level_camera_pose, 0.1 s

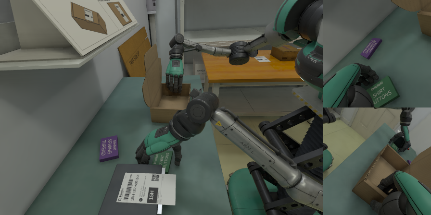R 54 367 727, -3 100 -3, -12 -3 -99, 3, tips 16 40 122, 21 59 125, 4 59 124, -12 58 121, -26 58 109. L -27 386 333, 0 100 0, 98 0 -21, 71, tips 15 -4 124, 21 -90 125, 4 -90 125, -13 -91 122, -28 -92 108. Base. Camera 1201, -4 54 84, 100 7 0
R513592432497600497488497401003t500500500i500500500m500500500r500500500l500500500 L493597333500600500598500479071t500500500i500500500m500500500r500500500l500500500 B500500500

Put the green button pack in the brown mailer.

R513592432497600497488497401000t501528486i499481491m500493497r500498499l500499500 L493597333501600500598500479067t500496500i500503500m500503500r500502500l500503501
